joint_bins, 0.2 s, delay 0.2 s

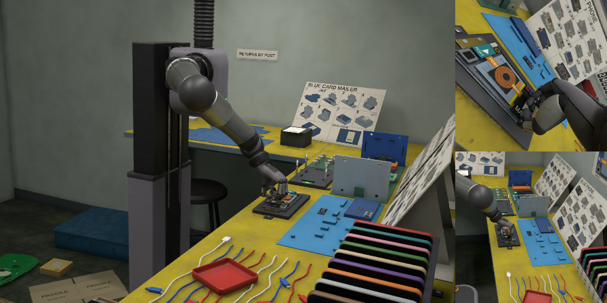R joints 90 56 47 135 16 70 -76, 373 -135 29, 0 -8 -100, 100 -1 0, 5, tips 14 22 91, 16 42 92, 5 36 62, -9 34 55. Torso joints 808. Base. Camera 831 -1435 515, -42 88 -24, 90 44 4

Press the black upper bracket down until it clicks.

127 128 128 127 127 128 128 0 128 131 128 128 128 128 128 128 128 128 128 128 128 128 128 128
